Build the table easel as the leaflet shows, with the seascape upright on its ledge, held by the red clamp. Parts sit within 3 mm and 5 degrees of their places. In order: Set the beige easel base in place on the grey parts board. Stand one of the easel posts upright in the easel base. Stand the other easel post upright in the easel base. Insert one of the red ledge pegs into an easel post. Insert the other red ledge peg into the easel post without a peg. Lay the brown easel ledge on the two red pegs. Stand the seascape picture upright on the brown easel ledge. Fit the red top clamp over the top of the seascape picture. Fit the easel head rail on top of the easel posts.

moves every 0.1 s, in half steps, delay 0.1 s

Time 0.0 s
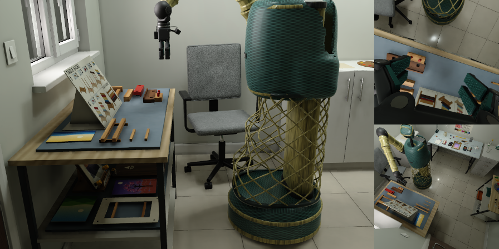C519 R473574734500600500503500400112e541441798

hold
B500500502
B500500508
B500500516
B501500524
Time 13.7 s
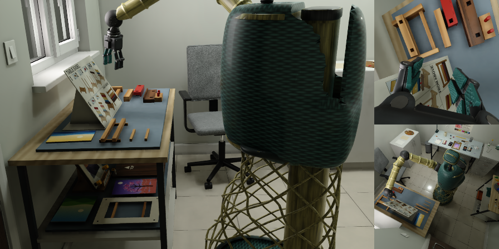C519 R403583744486597521584523450065e521478721

R437546602517456497495
R432556592517456497500
R425562580517458497495
R423568569518460495500
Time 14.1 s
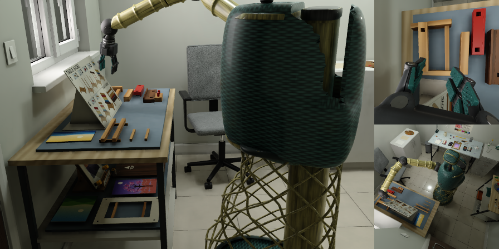C519 R389595765482595526596523483055e510498726

R425568555515464496500
R444562537511474498500
R465554524507488500500
R479538513503496502500e482546498
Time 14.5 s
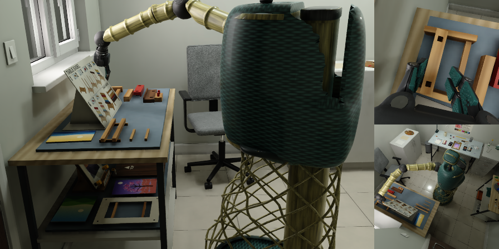C519 R378609775480593530598520503055e498516724

R488524504
R494512501
hold
hold
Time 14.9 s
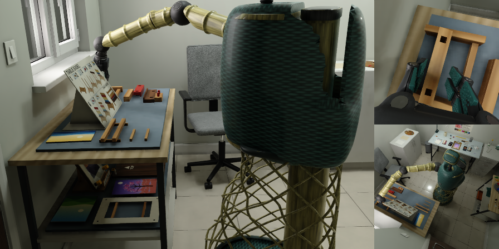C519 R376613776479593530598521503055e497520724

hold
hold
hold
R496510502
R493522507
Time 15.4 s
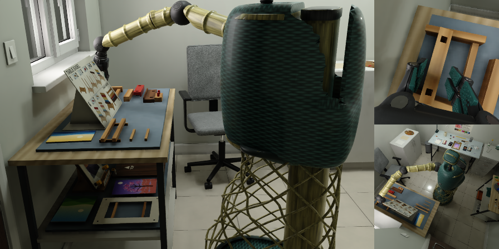C519 R376613776479593530598521503055e496521724

R489530509
R489530509
R492526509
R493522507
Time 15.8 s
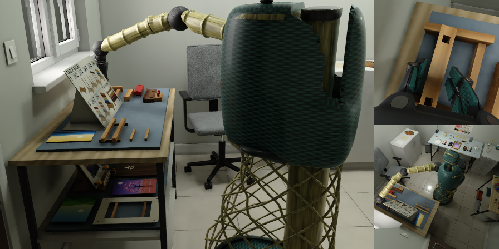C519 R374620779479593530598521503055e493528723

R495514504
hold
hold
R501498498502500501460
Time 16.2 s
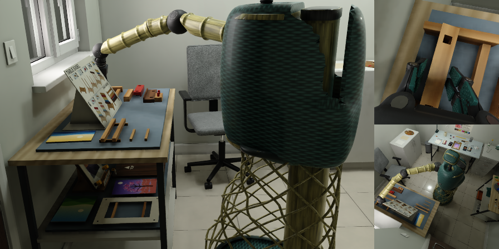C519 R373622780479593530598521503055e492530722

R499498497502500501460
R499498497500500500460
R500498500500500500464
hold
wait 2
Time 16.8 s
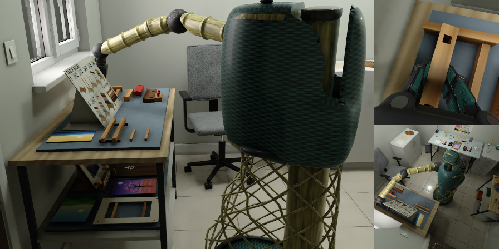C519 R373622780479593531598521503036e492530722

R499478497
R501458498
R503438502
R507428507499502502500
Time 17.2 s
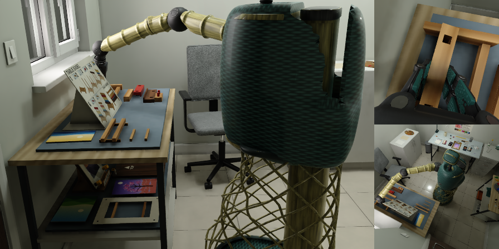C519 R373615780478593530598522503036e494526723

R520426521492518502500
R536424536485536504500
R549416549481550507500e534472525
R560402554478558507500
